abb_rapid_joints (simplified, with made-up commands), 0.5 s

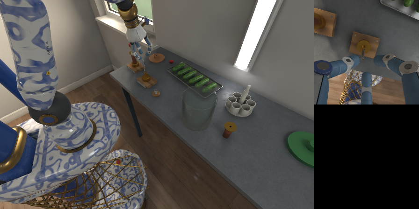R joints 3 17 43 105 -16 53 132, 443 249 190, 15 9 -98, 8 -99 -8, 27, tips 0 -22 146, 19 11 146, -19 11 147. Torso joints 518. Base. Camera 293 -421 572, 18 64 -75, 93 -37 -9
MoveAbsJ [2.9,16.7,42.9,105.3,-15.5,53.2,131.9], v10, fine, tool0;
g_MoveTo 27.3;
Set_thumb [0.0,-21.8,146.5];
Set_index [18.8,10.7,146.3];
Set_middle [-18.6,10.7,146.6];
Set_torso [518.3];
Set_base [0.0,0.0,0.0];

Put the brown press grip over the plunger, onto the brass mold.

MoveAbsJ [5.7,15.4,42.7,104.1,-13.2,55.3,127.6], v50, fine, tool0;
g_MoveTo 27.2;
Set_thumb [0.0,-21.4,146.6];
Set_index [18.8,10.6,147.0];
Set_middle [-18.8,10.9,146.8];
Set_base [-0.1,0.0,0.0];
